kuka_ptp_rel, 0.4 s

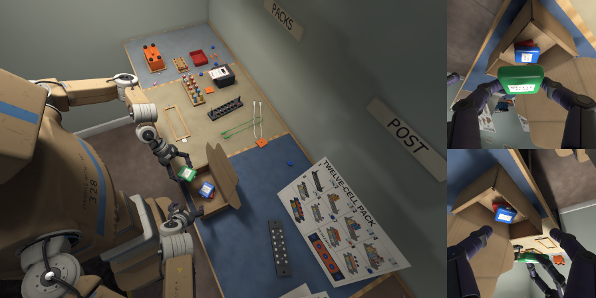R joints 70 56 -88 134 -47 -28 6, 338 -155 992, 34 50 -80, -83 56 0, 83, tips 0 -50 146, 0 49 147. L joints 68 15 -76 110 -68 -38 26, 381 -26 1011, 35 -51 -79, 79 62 -5, 51, tips 0 34 146, 0 -33 146. Torso joints 602. Base. Camera 328 -426 1869, 25 44 -86, 89 -45 3

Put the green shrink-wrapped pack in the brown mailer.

R: PTP_REL {A1 0.14, A2 -0.33, A3 -0.03, A4 0.01, A5 -0.25, A6 -0.18, A7 0.38}
R: GRIP(83.5)
L: PTP_REL {A1 -3.88, A2 -9.81, A3 -6.56, A4 -22.42, A5 17.93, A6 -0.82, A7 -19.23}
L: GRIP(36.2)
